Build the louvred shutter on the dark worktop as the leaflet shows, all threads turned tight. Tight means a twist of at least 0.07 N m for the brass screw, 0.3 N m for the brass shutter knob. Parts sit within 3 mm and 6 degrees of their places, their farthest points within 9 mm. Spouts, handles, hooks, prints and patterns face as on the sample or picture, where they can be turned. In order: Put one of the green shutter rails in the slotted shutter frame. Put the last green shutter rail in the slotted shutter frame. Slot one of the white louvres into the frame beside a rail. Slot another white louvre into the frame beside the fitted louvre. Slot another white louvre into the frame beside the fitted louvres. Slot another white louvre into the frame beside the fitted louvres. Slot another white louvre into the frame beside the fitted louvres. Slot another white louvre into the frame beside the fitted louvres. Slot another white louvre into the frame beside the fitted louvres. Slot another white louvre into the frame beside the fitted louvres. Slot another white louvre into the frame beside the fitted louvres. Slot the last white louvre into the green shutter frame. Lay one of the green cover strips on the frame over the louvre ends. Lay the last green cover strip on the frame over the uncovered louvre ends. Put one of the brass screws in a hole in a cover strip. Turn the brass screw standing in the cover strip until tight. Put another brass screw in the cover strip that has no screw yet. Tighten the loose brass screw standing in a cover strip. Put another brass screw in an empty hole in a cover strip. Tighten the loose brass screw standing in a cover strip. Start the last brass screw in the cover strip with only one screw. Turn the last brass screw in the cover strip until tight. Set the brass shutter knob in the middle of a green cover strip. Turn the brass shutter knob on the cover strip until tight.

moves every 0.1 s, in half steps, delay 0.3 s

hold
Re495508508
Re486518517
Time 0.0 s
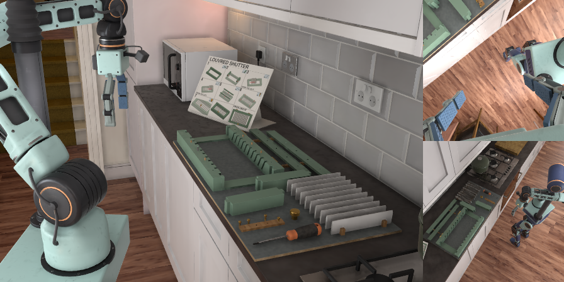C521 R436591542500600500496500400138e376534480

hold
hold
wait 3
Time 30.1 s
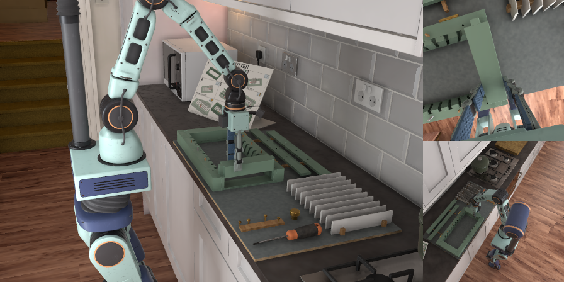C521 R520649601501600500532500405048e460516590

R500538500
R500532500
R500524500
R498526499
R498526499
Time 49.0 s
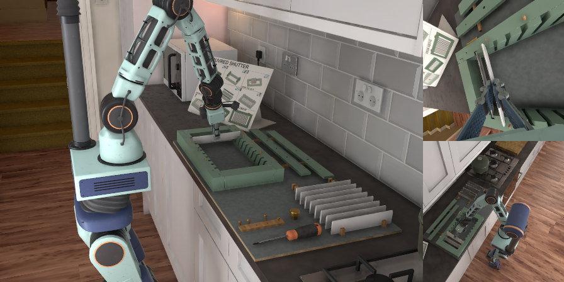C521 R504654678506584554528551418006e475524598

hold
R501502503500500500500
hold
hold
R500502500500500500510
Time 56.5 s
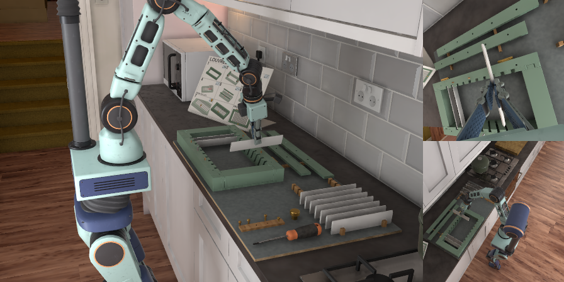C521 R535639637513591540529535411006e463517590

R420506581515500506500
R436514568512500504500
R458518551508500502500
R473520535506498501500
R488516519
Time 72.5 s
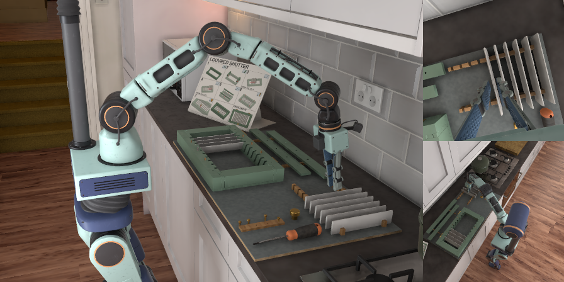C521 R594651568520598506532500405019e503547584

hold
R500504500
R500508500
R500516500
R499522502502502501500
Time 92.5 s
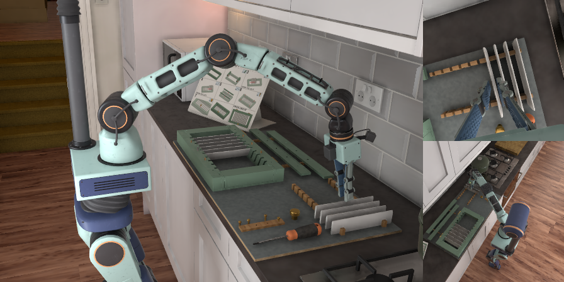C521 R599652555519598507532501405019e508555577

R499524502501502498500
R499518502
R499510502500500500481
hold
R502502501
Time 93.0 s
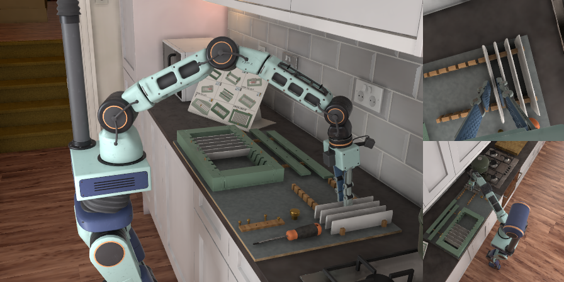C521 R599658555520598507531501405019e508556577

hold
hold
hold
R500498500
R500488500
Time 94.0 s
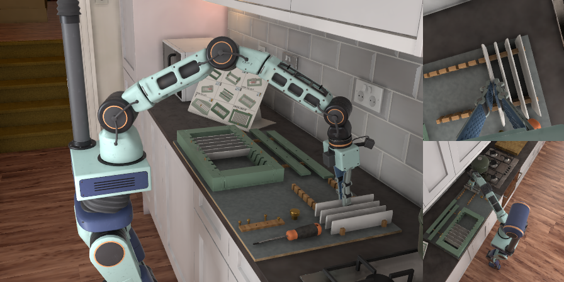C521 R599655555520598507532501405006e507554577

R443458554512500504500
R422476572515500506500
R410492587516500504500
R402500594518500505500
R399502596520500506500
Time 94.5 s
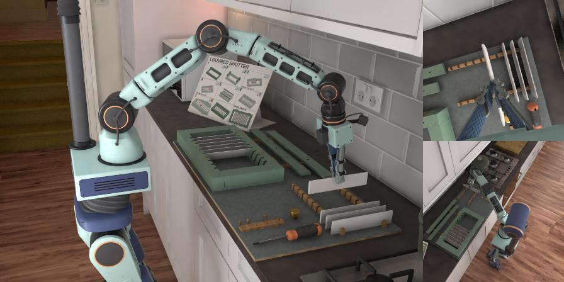C521 R590640564519597513531507405006e496540582

R402500594520500506500
R401500595520500506500
R401500593519500507500
R400500595519500507500
R401500595520500506500
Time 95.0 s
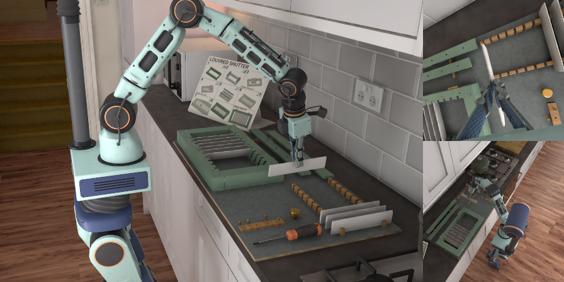C521 R563640590516594529530523408006e478524585

R401500596520500506500
R402502594520498506500
R413506586518498505500
R427512577516500504500
R448518557510500503500
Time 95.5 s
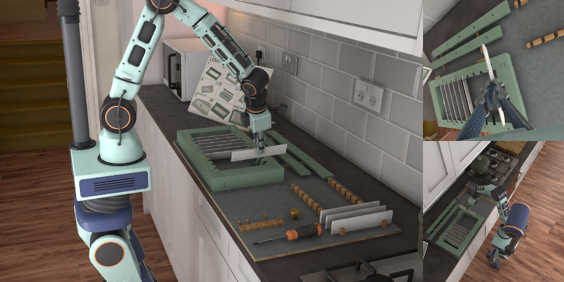C521 R535640615512588545529540413006e462517585

R466522539505500503500
R484518523
R496512512
R501506503
hold
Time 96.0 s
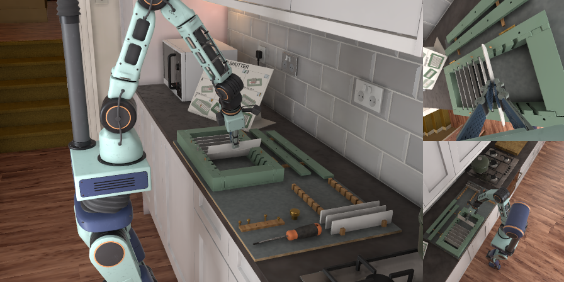C521 R519644632510584554527549417006e460516587

R500500500
hold
hold
R499502502503498499500
R500506504
R500510504
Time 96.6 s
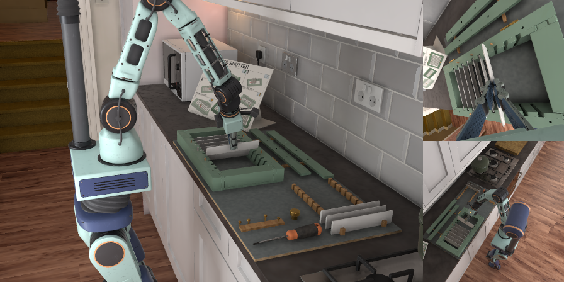C521 R519645633510584554527549418006e461516587

R499512506e511504510
R495512506
R495512506
R497512505
R498516508501500503500
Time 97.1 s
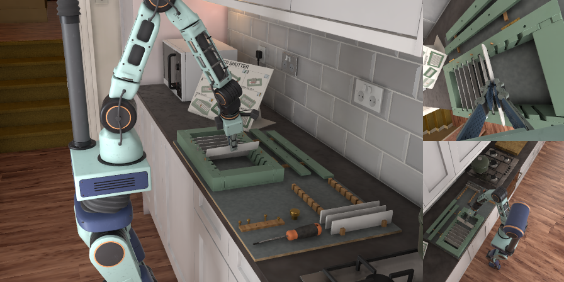C521 R519648634510583555528550418006e463517588

R497522514500498504500
R498528517498496504500
R498530517498496504500
R496528516498498504500
R496522512
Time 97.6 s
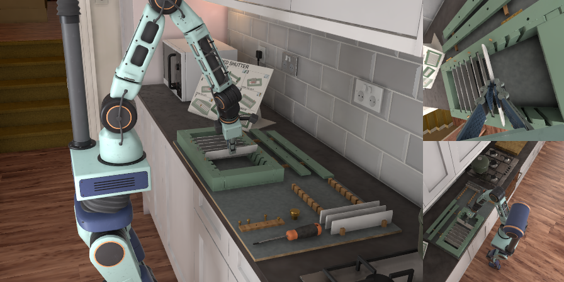C521 R518653637507584554528551419006e469520590

R496514507
R498506504
hold
R499502502501500498500
hold
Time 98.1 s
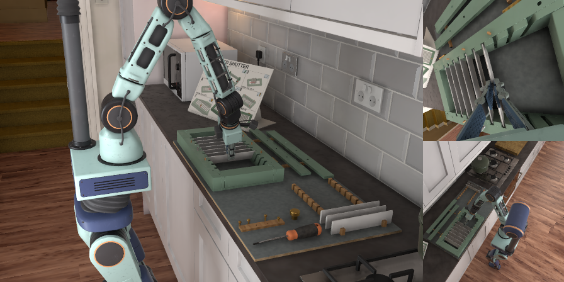C521 R518658640505584554528550418006e473522592

R499502502501500498510
R499502502500500500508
hold
hold
R501498498
R503492495
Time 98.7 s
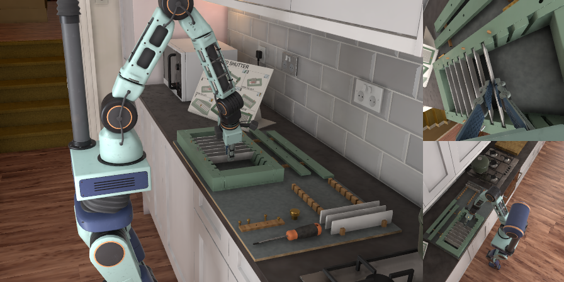C521 R517659640504584554528551419014e474523592

R505484491
R507470481
R512456472499500497505
R526454457496500498500
R541460442494500499500
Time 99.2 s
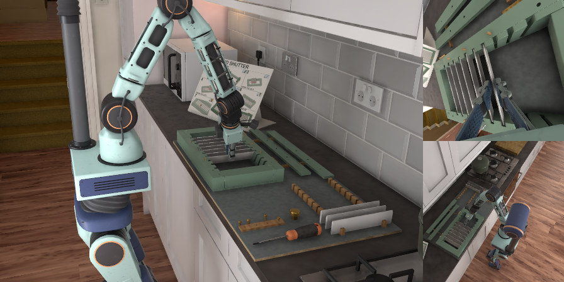C521 R518656639504584554528551419014e471521591

R560474427492500498500
R574486417488500496500
R581496411486500497500
R587500410485500494500
R589502406483500494500
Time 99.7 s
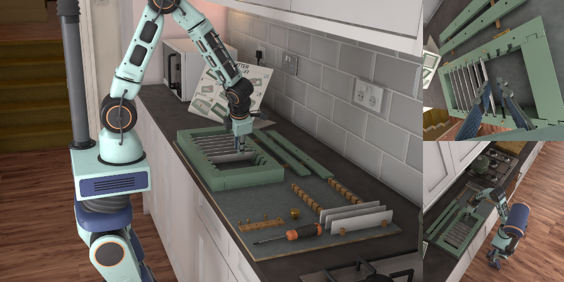C521 R529646623506587549529546416019e468519587

R587500405483502494500
R589500406483502494500
R589500406483500494500
R588502408483500494500e552538495
R588502408483502494500e552542495
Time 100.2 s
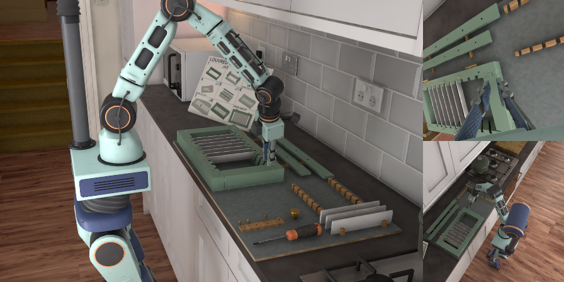C521 R553645598510593536531532410019e480526585

R588500408483500494500e553546489
R588500408485500494500
R589500406483502494500
R587502410484502492500
R578506419486500493500
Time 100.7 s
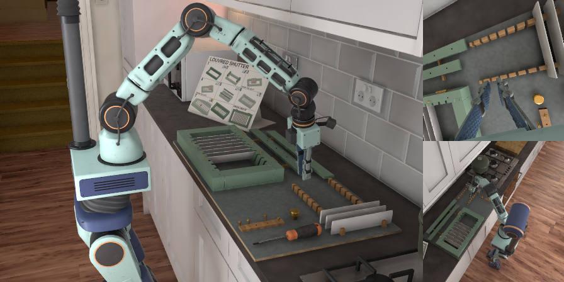C521 R580645570515597520532515406019e496539581

R567514431488500494500
R550522451491500495500
R532524469496500495500
R514520485497500496500
R505516496
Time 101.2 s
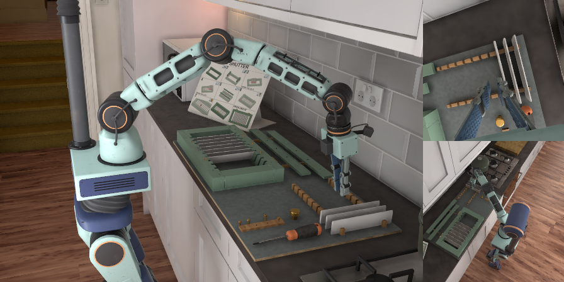C521 R598648550518598509532503405019e508556574

hold
hold
hold
hold
R499504502
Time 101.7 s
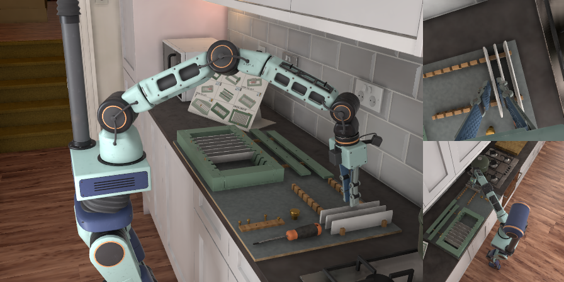C521 R601652547520598508532501405019e509558573

R499508502
R501516503
R502522501500502500500
R502524501
R501520503
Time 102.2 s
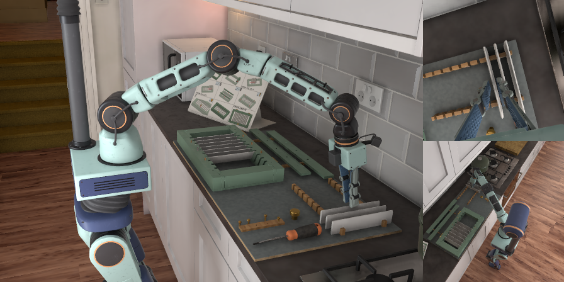C521 R601654548520598508532501405019e509559573

R499516502
R500510500499500502481
hold
R500502500500500500500
hold
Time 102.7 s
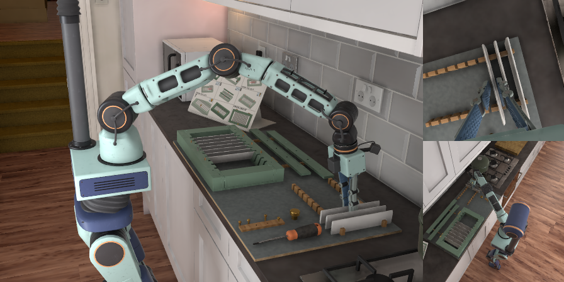C521 R601659548520598507531501405019e511561573

hold
hold
R500498500
R500490500
R500476500
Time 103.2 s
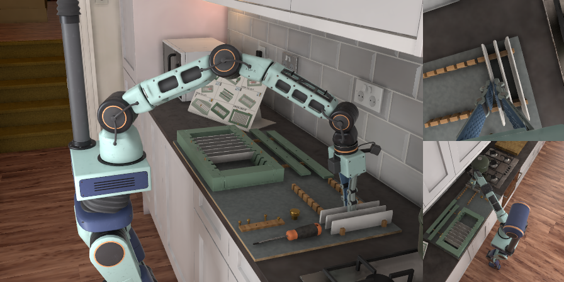C521 R601659548519598507531501405006e511561573

R500454500
R498434504
R485430517502500501500
R468438531506500501500e471448521
R444456552512500504500
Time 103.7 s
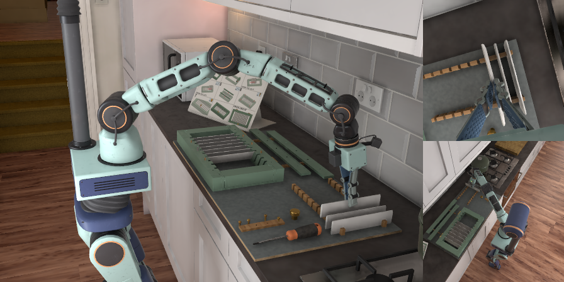C521 R601649548520598507531501405006e509557574

R425476572515500506500
R410492587516500504500
R403498592518500505500
R400500595520500506500
R401500593520500506500
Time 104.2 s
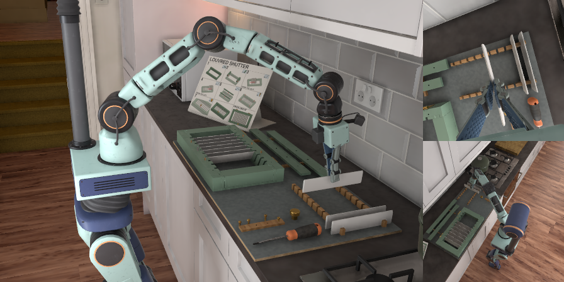C521 R582639567518596519531513406006e496539580

R401500597520500506500
R401500596519500507500
R402502594519500507500
R402502594521500507500
R401500593520500506500
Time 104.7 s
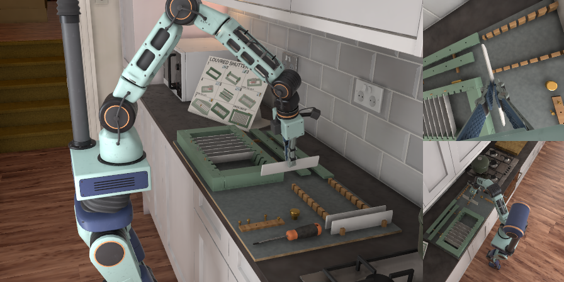C521 R557639590515593534530528409006e477524584

R403500592520500506500
R413504586518498505500
R428510575514498503500
R450518558510500503500
R468522540507500504500
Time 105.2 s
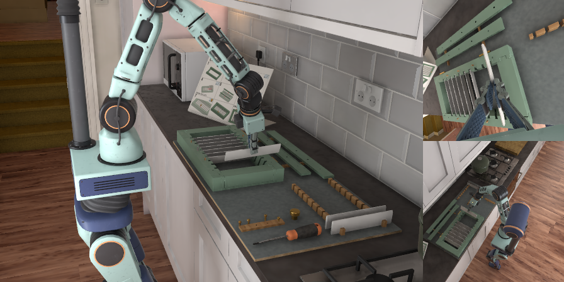C521 R531640615511586549528545415006e462516584

R485518521
R495514509
R498508504
Re498502508
hold
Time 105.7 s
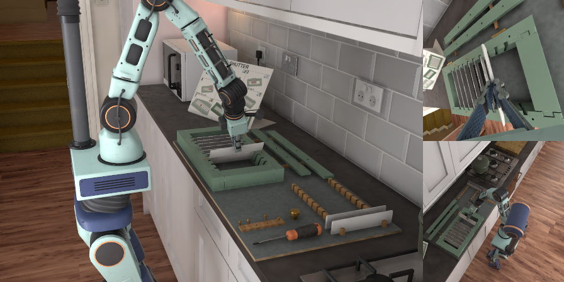C521 R522645625510584554527550418006e462517585

hold
R502502501
R501508503
R497512505
R496512507
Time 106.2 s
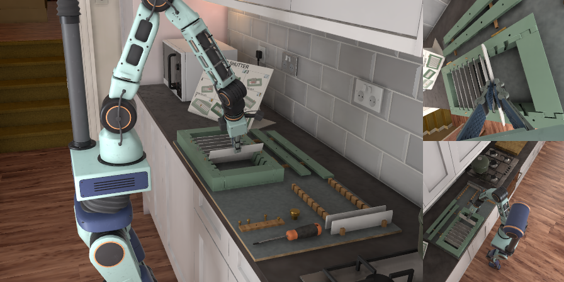C521 R522645625510584554527550418006e462517586

R496512507
R495510504
R495512504
R498516508500498500500
R500522513499498502500
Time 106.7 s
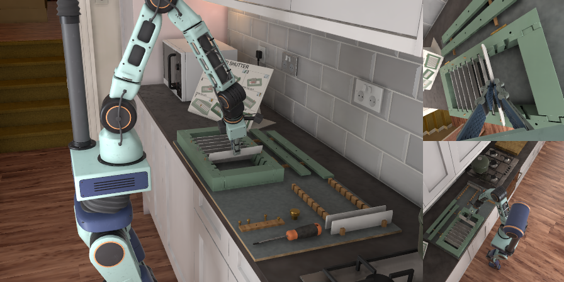C521 R522648627510584554527550418006e465518587

R498528517498498504500
R495530518497496505500
R496528516
R498522513
R498514508500500500500
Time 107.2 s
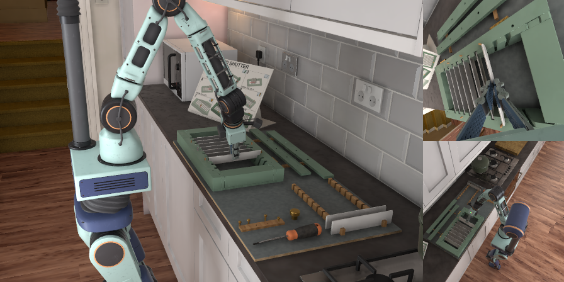C521 R521655630506584553528550418006e471521589

R498506504
R499504502500500500500
hold
hold
R499502502501500498510
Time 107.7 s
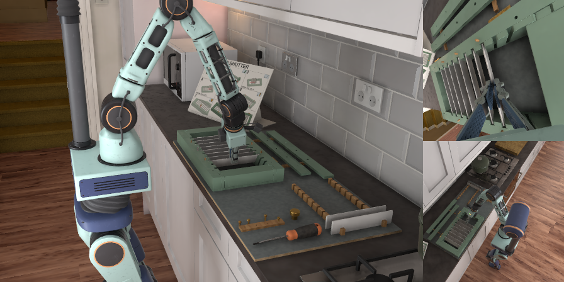C521 R520658632504585553527550418006e474523590

R499502502501500498508
hold
hold
R501498498
R503492495
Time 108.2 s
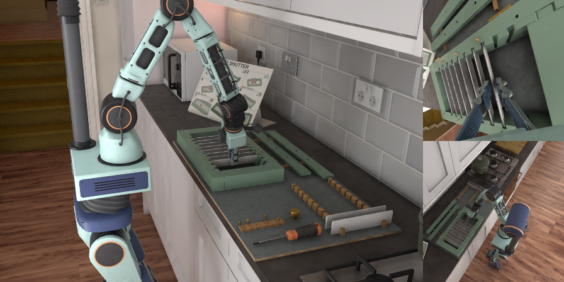C521 R520659632505585553528550418014e474523590

R503484490
R506468483
R512458472498500499505
R525456456496500498500
R541458442494500499500
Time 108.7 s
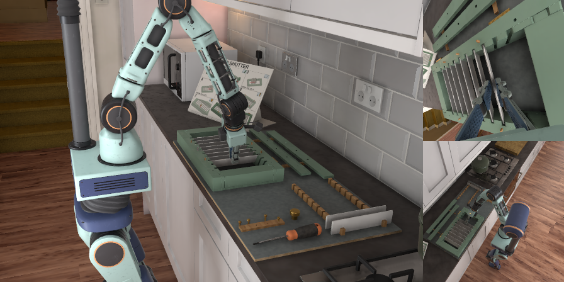C521 R521655630505585553528550418014e471521589

R559472429492500498500
R573486419488500496500
R581496411485500494500
R585498409485500494500
R588500408484500496500
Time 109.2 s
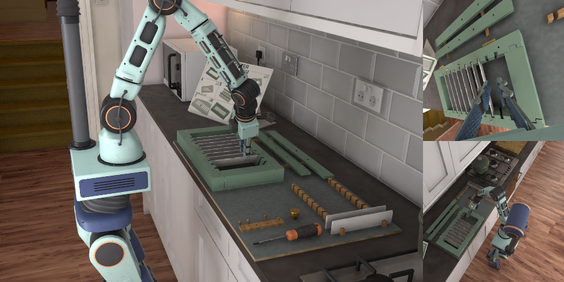C521 R534646613507588547529544415019e469520586

R589500406482500495500
R588500408483500494500
R589500406484502492500e551534493
R589500406484502492500e551540493
R587500410483500494500e551544488
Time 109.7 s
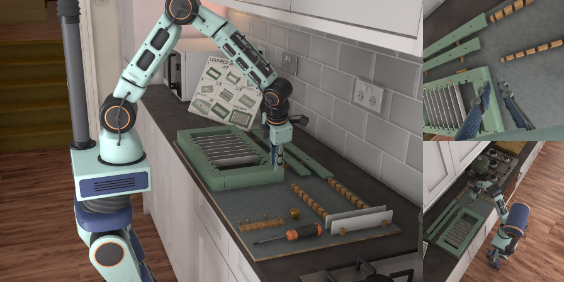C521 R558645588510594534531529409019e482528583

R586498407483500494500e552548482
R589498406483500494500
R588500408485502494500
R586502412486502493500
R579506417486500493500
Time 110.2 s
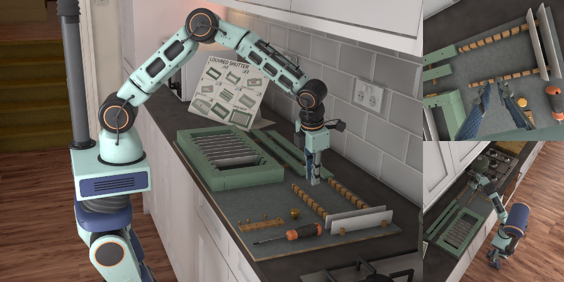C521 R582645562515597519532514406019e498541579

R568514429488500494500
R550520451491500495500
R532524469494500495500
R514520485
R504516497
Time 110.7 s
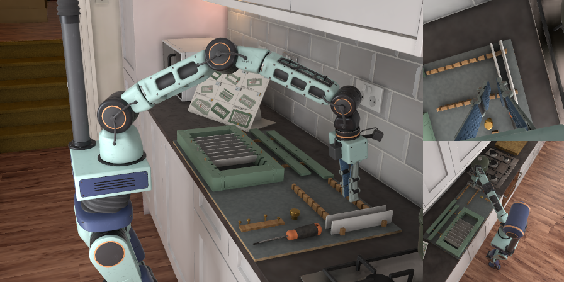C521 R601648542518598508532502405019e510560570

R502508501
hold
hold
hold
hold
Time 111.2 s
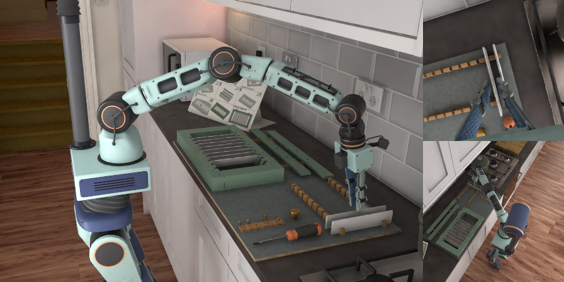C521 R603651540520598507532500405019e511562569

R500504500
R501508503
R501516503499500502500
R503522504
R503526504
R501526503
R501518503
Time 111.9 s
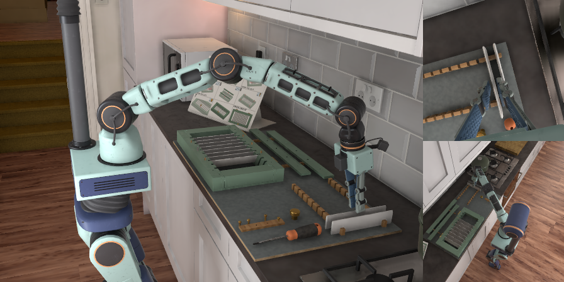C521 R604654540520598507532500405019e511564569

R499510502502500501481
R499504502
R500502500
hold
hold
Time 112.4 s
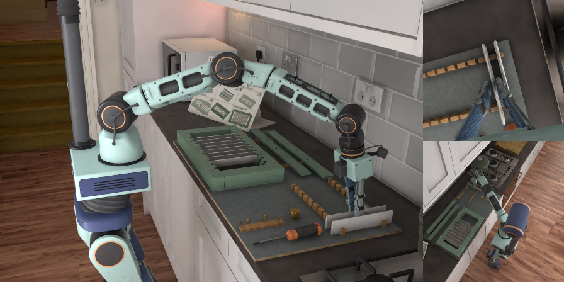C521 R604658541519598507532501405007e512566569

hold
hold
R500490500
R500476500
R500454500
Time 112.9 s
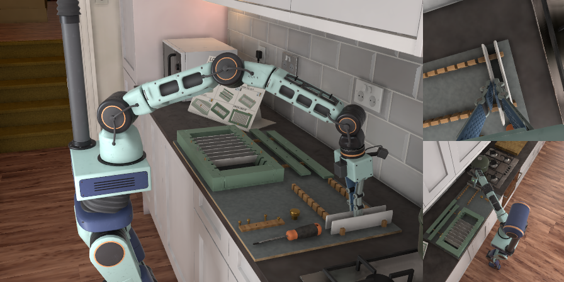C521 R604658541519598507532501405006e512566569

R496438503
R486430515502502501500
R468436531505502503500e474446525
R446456553510500503500e462430534
R426476570514500503500e449420534
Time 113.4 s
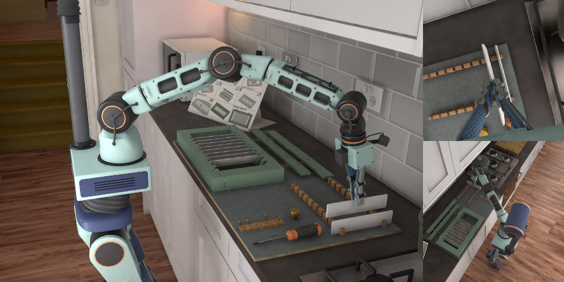C521 R602646542519598508531501405006e509559570

R410490584518500505500e442420531
R401496591520500506500
R400500595520500506500
R400502595519500507500
R400502595519498507500
